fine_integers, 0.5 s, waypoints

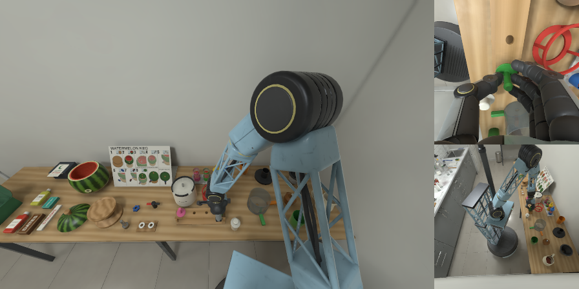R 367 365 106, 12 -1 -99, 91 39 11, 11, tips 0 -17 176, 30 17 177, 0 17 179, -30 15 177. Base. Head 22 41. Camera 18 235 933, 70 28 -66, 37 -93 0
36723,36479,10618,16679,25300,899,1123,0,-1737,17569,3034,1694,17728,0,1716,17859,-3034,1468,17721,0,0,0,3816,7209

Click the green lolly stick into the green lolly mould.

36742,36522,12425,16671,25286,888,0,0,-691,17096,3034,1234,17561,0,849,17562,-3034,1005,17593,11,1,-3,3809,7207
